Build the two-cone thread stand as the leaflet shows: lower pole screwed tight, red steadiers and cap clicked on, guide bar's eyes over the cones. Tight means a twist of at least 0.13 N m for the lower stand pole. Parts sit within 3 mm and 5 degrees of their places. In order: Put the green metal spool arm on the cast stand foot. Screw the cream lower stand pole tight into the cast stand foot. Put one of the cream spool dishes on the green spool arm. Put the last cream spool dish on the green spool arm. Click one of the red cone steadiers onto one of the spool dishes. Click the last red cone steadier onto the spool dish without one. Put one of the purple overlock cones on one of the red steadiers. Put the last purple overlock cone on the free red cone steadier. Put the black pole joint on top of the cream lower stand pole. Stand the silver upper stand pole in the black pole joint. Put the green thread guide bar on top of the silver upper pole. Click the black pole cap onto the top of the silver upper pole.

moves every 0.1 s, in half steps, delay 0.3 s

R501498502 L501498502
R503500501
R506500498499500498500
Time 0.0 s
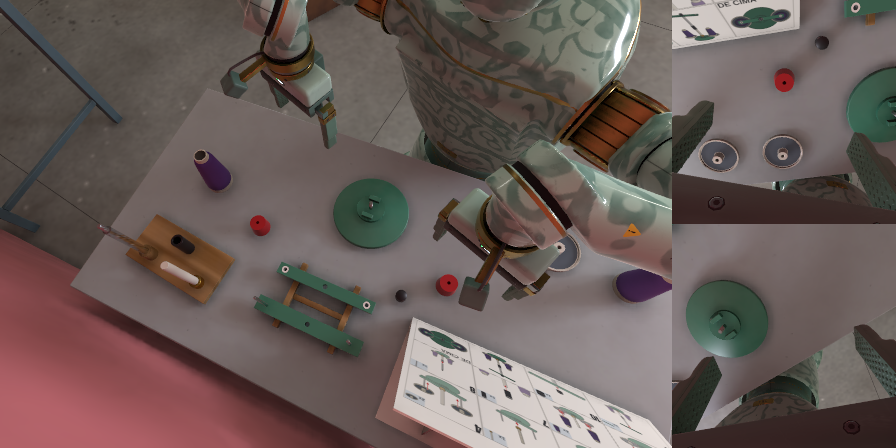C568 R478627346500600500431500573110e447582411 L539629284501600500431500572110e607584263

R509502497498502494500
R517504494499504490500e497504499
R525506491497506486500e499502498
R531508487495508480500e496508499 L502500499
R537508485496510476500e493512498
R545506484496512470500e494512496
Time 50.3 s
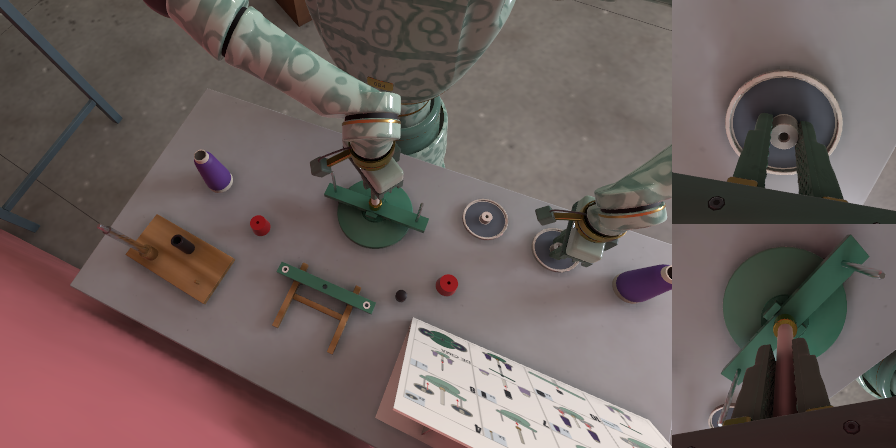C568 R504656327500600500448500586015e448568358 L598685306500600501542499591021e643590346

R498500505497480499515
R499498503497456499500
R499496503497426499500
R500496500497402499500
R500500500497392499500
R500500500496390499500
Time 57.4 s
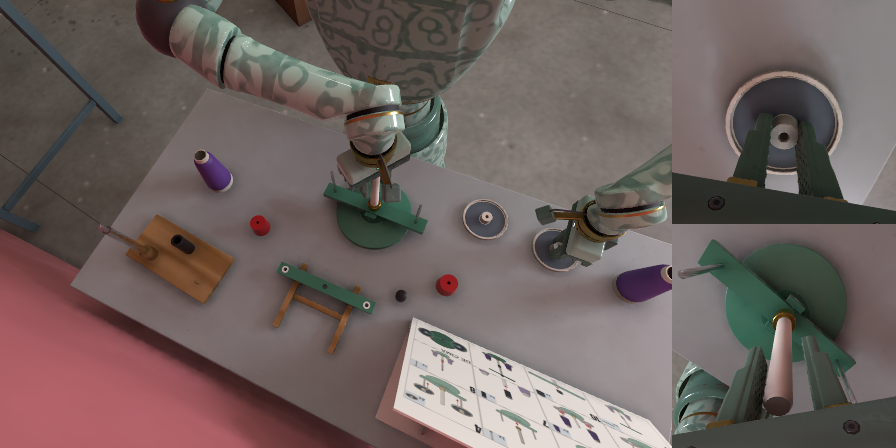C568 R505655328500600500417500444030e441583358 L598685306500600501542500591021e644590346

R501500502
R501500502500504500479
R501500502500520500500
R497500499500538500500
R497500499504552499500
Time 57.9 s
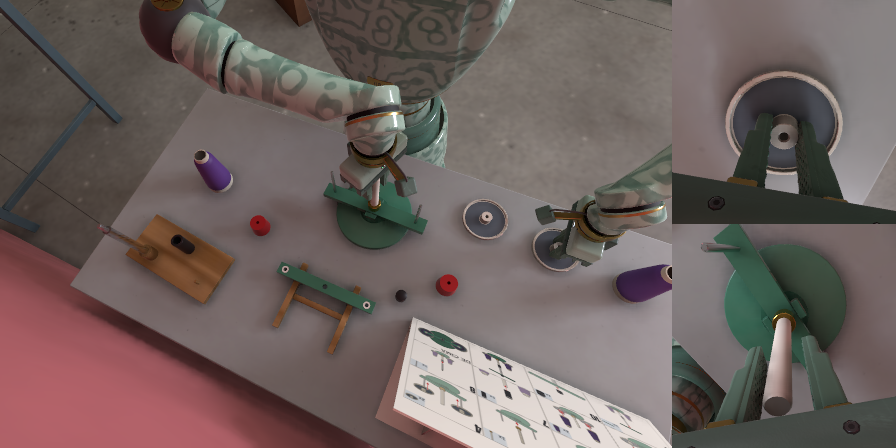C568 R505655328500600500429500429025e441586358 L598685306500600501542500591021e644590346

R497500499506560498493
R498500501505564496500
R498500501505564496500
R498502501505564496500
R498502501507564495500
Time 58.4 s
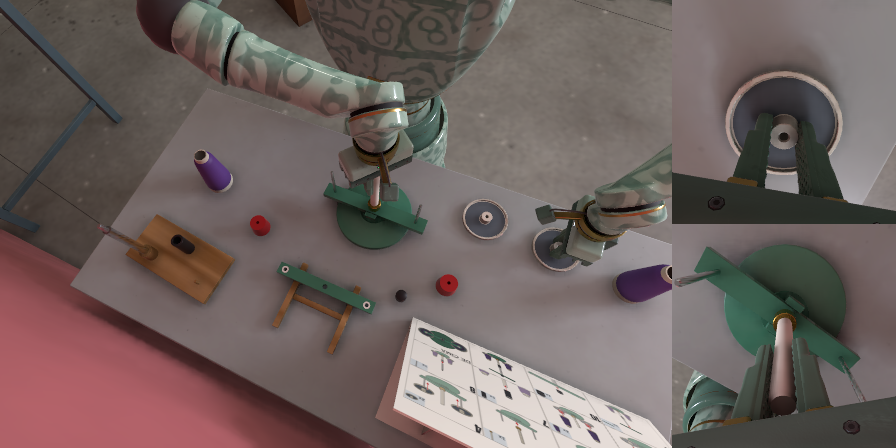C568 R505655328499600498406498465015e442582358 L598685307500600501542500591021e644590346

R498502501507562495500
R498502501505562496500e498494501
R498502501504564494500
R498502501504564494500
R498502501502564495500
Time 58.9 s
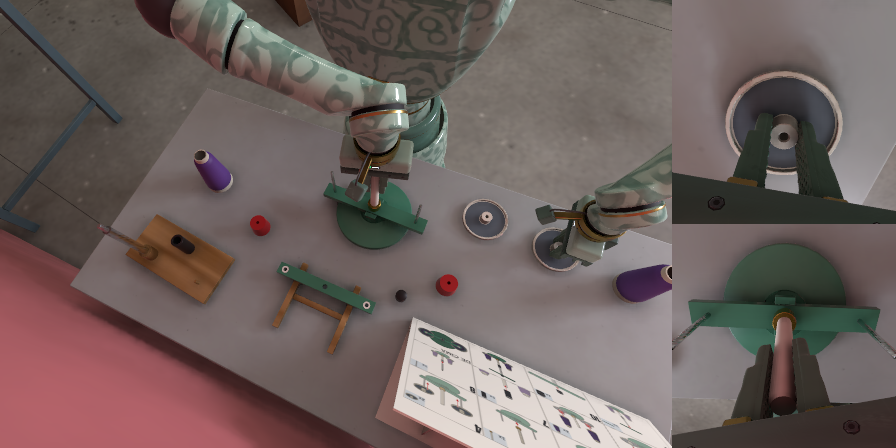C568 R505655328498600499403498523015e445575358 L598685307500600501542499591021e643590346

R498504501502562495500
R498504501502562495500
R498504501502564495500
R498504501503564497500
R498504501503558497500
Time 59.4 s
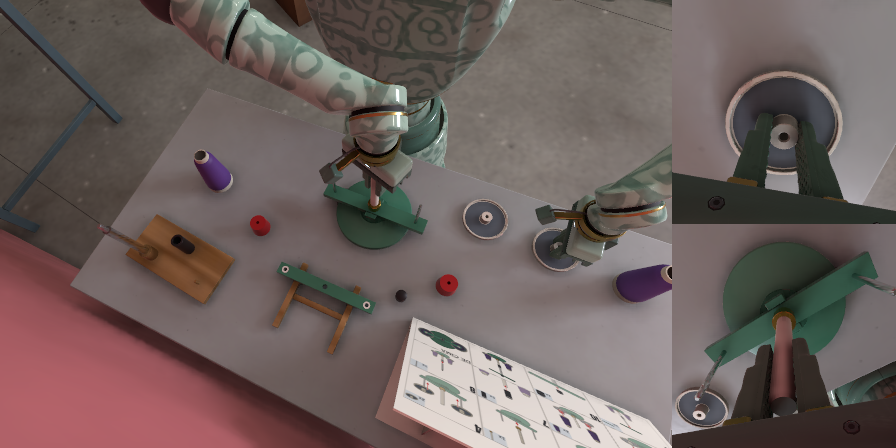C568 R505655328498600500432499573015e447571358 L598685306500600501542500591021e644590346

R498504501501536497500
R498504501501514497500
hold
hold
R498500501501482497515
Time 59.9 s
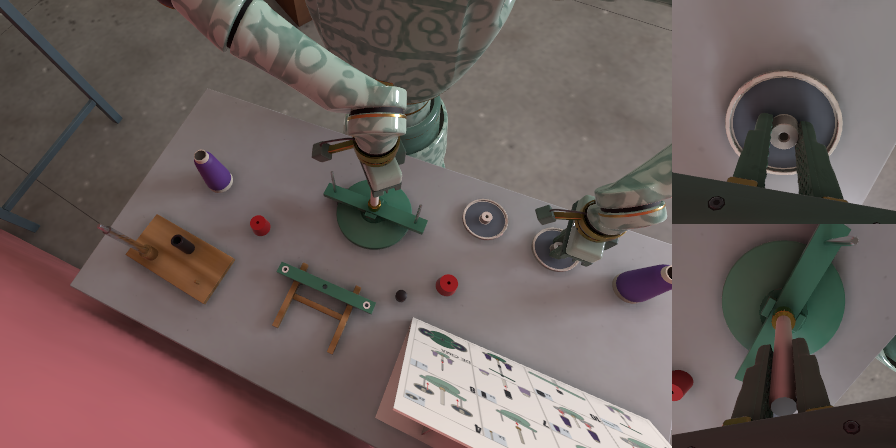C568 R505655328499600500471500596015e450566359 L598685306500600501542499591021e644590346

R498496501501458497500
R500496500499434496500
R501498502497412497500
R500498500497404499500
R500498500497402499500
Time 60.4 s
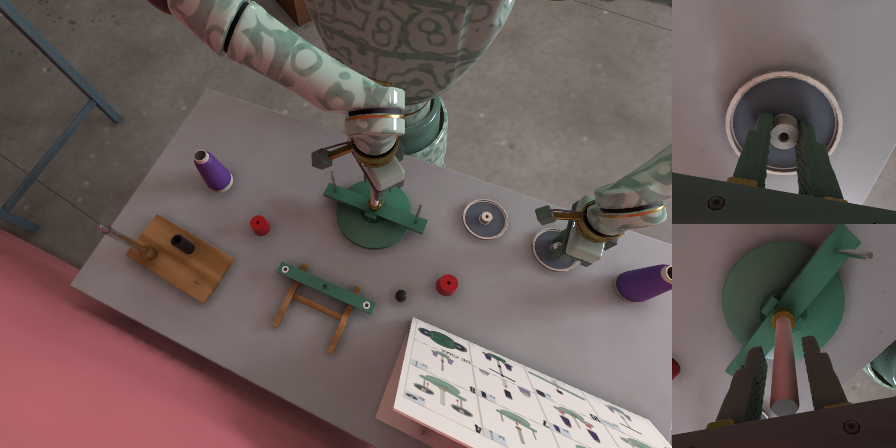C568 R505655328500600500451500587030e449567358 L598685306500600501542500591021e644590346

R500498500497402499500
R498500501496402499500
R498500501496402499500
R500500500498402501500
R500500500498402501500
